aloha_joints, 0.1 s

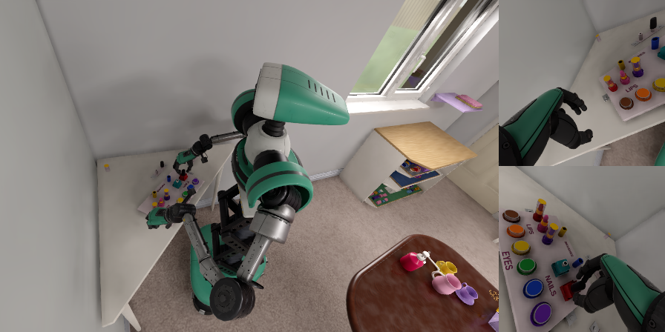R joints -40 33 4 130 17 -49 16, 294 -268 70, 0 0 -100, 99 10 0, 26, tips 13 26 124, 24 67 125, 7 67 125, -10 42 58, -21 40 53. L joints 43 51 -78 123 21 -59 55, 375 74 122, 0 0 -100, -90 43 0, 38, tips 15 -21 125, 24 -73 126, 6 -73 126, -10 -40 66, -21 -39 60. Torso joints 356. Base. Camera 292 571 1019, -28 -66 -70, -96 16 23
[0.754, 0.899, -1.360, 2.155, 0.363, -1.038, 0.965, 0.39, 0.015, -0.021, 0.125, 0.024, -0.073, 0.126, 0.006, -0.073, 0.126, -0.010, -0.040, 0.066, -0.021, -0.039, 0.060, -0.696, 0.580, 0.065, 2.275, 0.300, -0.862, 0.287, 0.27, 0.013, 0.026, 0.124, 0.024, 0.067, 0.125, 0.007, 0.067, 0.125, -0.010, 0.042, 0.058, -0.021, 0.040, 0.053, 0.356, 0.000, 0.000, 0.000]

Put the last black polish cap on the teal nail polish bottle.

[0.754, 0.899, -1.360, 2.156, 0.363, -1.038, 0.965, 0.39, 0.015, -0.020, 0.125, 0.024, -0.073, 0.126, 0.006, -0.073, 0.126, -0.010, -0.040, 0.066, -0.021, -0.039, 0.059, -0.704, 0.595, 0.093, 2.318, 0.323, -0.901, 0.293, 0.32, 0.015, 0.024, 0.124, 0.024, 0.070, 0.125, 0.007, 0.070, 0.125, -0.010, 0.039, 0.062, -0.021, 0.039, 0.058, 0.356, 0.000, 0.000, 0.000]
